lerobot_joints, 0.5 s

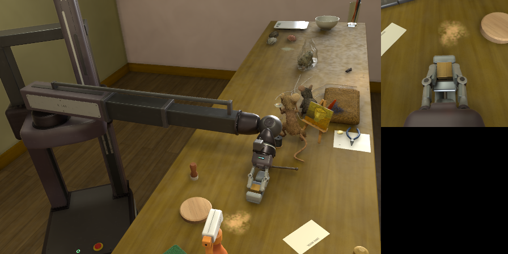R joints -56 222 226 -55 -92 -89, 697 676 37, 66 -48 -57, -59 -81 0, 25. Torso joints 548. Camera 1404 389 735, -84 13 -53, 20 98 -8
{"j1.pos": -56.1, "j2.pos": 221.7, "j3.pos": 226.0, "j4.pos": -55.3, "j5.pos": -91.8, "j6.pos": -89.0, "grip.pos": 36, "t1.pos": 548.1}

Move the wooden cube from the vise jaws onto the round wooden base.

{"j1.pos": -56.1, "j2.pos": 221.8, "j3.pos": 226.1, "j4.pos": -55.2, "j5.pos": -91.8, "j6.pos": -89.0, "grip.pos": 22, "t1.pos": 582.1}
